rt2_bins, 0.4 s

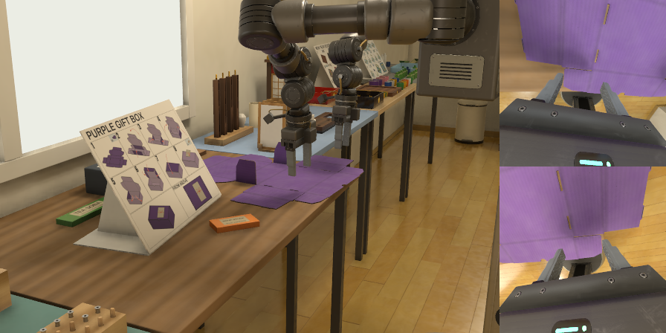R 445 -158 88, 1 10 -99, 8 -99 -10, 70. L 444 145 87, 1 -10 -99, -7 -99 10, 70. Base. Camera -261 1598 546, 49 -83 -27, -86 -51 0

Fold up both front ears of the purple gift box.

0 112 121 121 124 128 130 92 111 135 121 131 130 127 92 128 128 128
